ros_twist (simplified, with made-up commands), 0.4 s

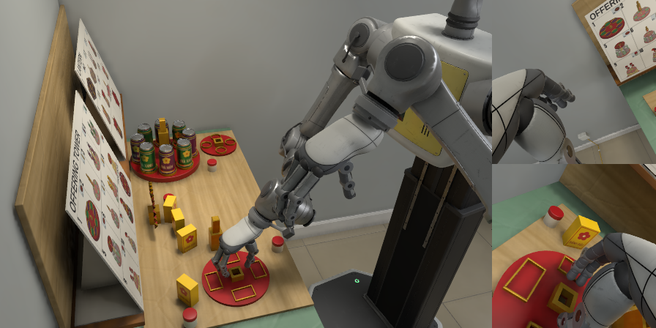R 566 -39 55, 0 -1 -100, 100 -9 0, 46, tips 13 20 134, 25 82 136, 7 82 135, -11 43 71. L 572 241 515, 0 0 -100, -100 0 0, 104, tips 9 10 133, 25 -112 135, 7 -113 135, -11 -113 131. Base. Camera 907 649 948, -37 -72 -59, -90 43 4

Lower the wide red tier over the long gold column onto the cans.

right_twist: {linear: {x: 0.003, y: 0.000, z: -0.010}, angular: {x: 0.00, y: 0.00, z: 0.00}}
right_gripper: {position: 0.046}
right_thumb: {thumb_x: 0.000, thumb_y: 0.000, thumb_z: 0.000}
right_index: {index_x: 0.000, index_y: 0.000, index_z: 0.000}
right_middle: {middle_x: 0.000, middle_y: 0.000, middle_z: 0.000}
right_ring: {ring_x: 0.000, ring_y: 0.000, ring_z: 0.000}
left_twist: {linear: {x: 0.000, y: 0.000, z: 0.000}, angular: {x: 0.00, y: 0.00, z: 0.00}}
left_gripper: {position: 0.104}
left_thumb: {thumb_x: 0.000, thumb_y: 0.000, thumb_z: 0.000}
left_index: {index_x: 0.000, index_y: 0.000, index_z: 0.000}
left_middle: {middle_x: 0.000, middle_y: 0.000, middle_z: 0.000}
left_ring: {ring_x: 0.000, ring_y: 0.000, ring_z: 0.000}
cmd_vel: {linear: {x: 0.000, y: 0.000}, angular: {z: 0.000}}
